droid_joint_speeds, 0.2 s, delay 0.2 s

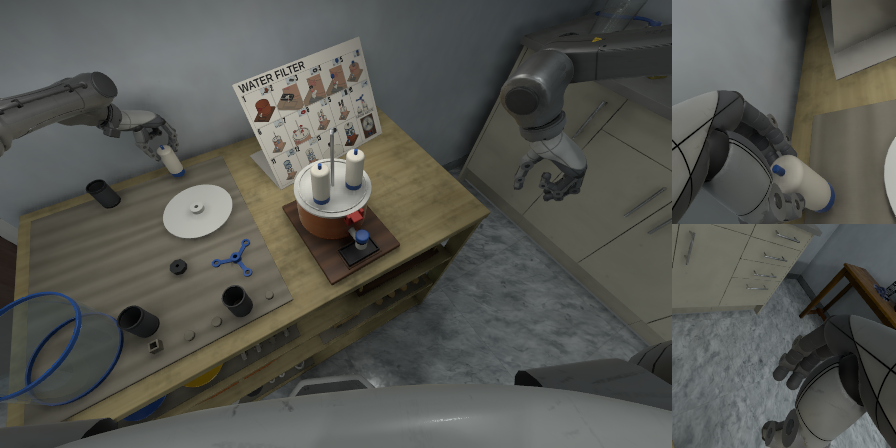R joints 90 79 -108 99 -94 96 -24, 490 -465 205, -1 0 -100, -51 -86 0, 42, tips 14 22 134, 26 79 135, 7 80 135, -11 44 71. L joints 70 53 -82 52 120 -40 -38, 803 412 105, 0 0 -100, -81 58 0, 32, tips 14 -25 134, 26 -73 135, 7 -73 135, -11 -44 68. Torso joints 778. Base. Head -6 55. Camera 129 -7 665, 56 -6 -83, -10 -100 0

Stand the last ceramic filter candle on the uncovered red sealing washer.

[0.00, 0.00, 0.00, 0.00, 0.00, 0.00, 0.00, 0.59, 0.000, 0.000, 0.000, 0.000, 0.000, 0.000, 0.000, 0.000, 0.000, 0.000, 0.000, 0.000, 0.04, 0.05, 0.00, 0.06, -0.03, -0.03, 0.05, 0.84, 0.000, -0.009, -0.005, 0.000, 0.007, -0.004, 0.000, 0.006, -0.001, 0.000, -0.003, -0.014, 0.000, 0.000, 0.000, 0.00, 0.00, 0.00]
